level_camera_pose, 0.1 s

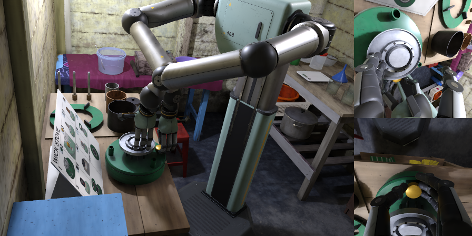R 55 758 1020, 0 100 -1, 40 -1 -91, 23, tips 0 -20 144, 23 14 145, 0 20 146, -23 22 147. L -44 680 1004, -14 87 47, -23 -49 84, 125, tips 0 76 145, 23 -74 147, 0 -67 148, -23 -74 147. Base. Camera 846, 7 52 85, 99 -14 0
R514690505500600499540499409023t500500500i500500500m500500500r500500500 L489670501486587547477451584125t500500500i500500500m500500500r500500500 B500500500

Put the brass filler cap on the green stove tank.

R514690504500600499506499400008t500510497m500495499r500492498 L489674502486584553479446581126m500488497
